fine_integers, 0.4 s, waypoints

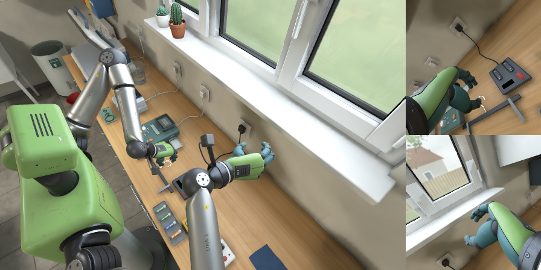R 563 -181 487, 70 57 -43, 69 -70 19, 44, tips 15 17 125, 24 76 125, 6 76 125, -10 40 66, -21 39 59. L 365 101 168, -3 13 -99, -100 -9 1, 34, tips 15 -22 124, 23 -71 125, 6 -71 126, -10 -40 66, -21 -39 60. Camera 254 -420 981, 31 55 -77, 87 -50 0
56256,-18123,48668,-22206,-10718,-15078,4392,1499,1727,12457,2351,7598,12519,601,7639,12537,-993,4035,6566,-2128,3929,5944,36509,10125,16787,-22554,20593,1680,3397,1456,-2236,12424,2345,-7142,12541,631,-7124,12561,-1010,-4022,6614,-2108,-3928,5957

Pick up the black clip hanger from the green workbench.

56979,-16698,46615,-20714,-6855,-18079,4422,1456,1686,12420,2325,7611,12514,599,7656,12541,-1076,4042,6519,-2055,3880,5963,33083,9618,8120,-22608,20244,2130,3426,1466,-2204,12429,2326,-7168,12491,628,-7118,12564,-992,-4024,6563,-2160,-3944,5937
